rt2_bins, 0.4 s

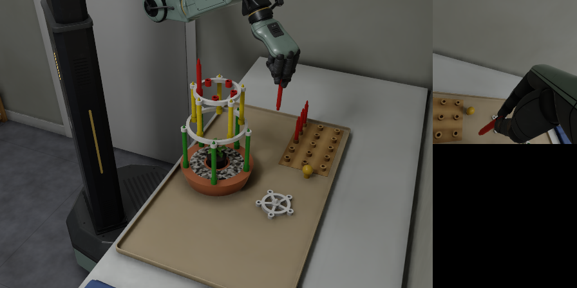R 341 -561 284, 1 -5 -100, 17 -98 5, 0, tips 19 44 149, 22 65 151, 8 54 76, -14 52 67. Base. Camera -276 -1494 907, 33 72 -60, 91 -41 0

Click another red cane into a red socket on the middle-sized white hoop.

0 91 126 197 125 128 112 255 128 128 128 128 128 128 128 128 128 128 128 128 128 128 128
